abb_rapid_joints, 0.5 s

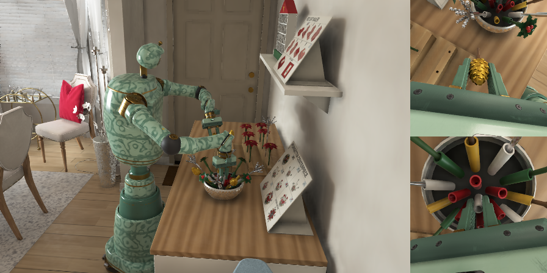R joints 69 41 -75 86 103 -104 -43, 514 -252 906, 0 0 -100, -88 -48 0, 15. L joints 82 34 -87 115 84 -66 34, 452 3 1019, 27 -53 -81, -92 -38 -6, 31. Torso joints 372. Base. Camera 546 -1755 1691, -8 93 -35, 100 9 2
T_ROB_R: MoveAbsJ [68.7,41.0,-74.6,85.8,102.7,-103.7,-43.2], vmax, fine, tool0;
T_ROB_R: g_MoveTo 14.7;
T_ROB_L: MoveAbsJ [82.1,34.1,-87.1,115.3,83.5,-66.1,33.7], vmax, fine, tool0;
T_ROB_L: g_MoveTo 30.9;
Set_torso [372.4];
Set_base [0.0,0.0,0.0];

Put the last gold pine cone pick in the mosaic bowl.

T_ROB_R: MoveAbsJ [68.2,41.3,-74.6,86.1,102.2,-103.1,-43.4], vmax, fine, tool0;
T_ROB_R: g_MoveTo 0.0;
T_ROB_L: MoveAbsJ [75.1,21.1,-85.5,104.8,74.3,-57.5,33.6], vmax, fine, tool0;
T_ROB_L: g_MoveTo 28.2;
Set_base [0.1,0.0,0.0];
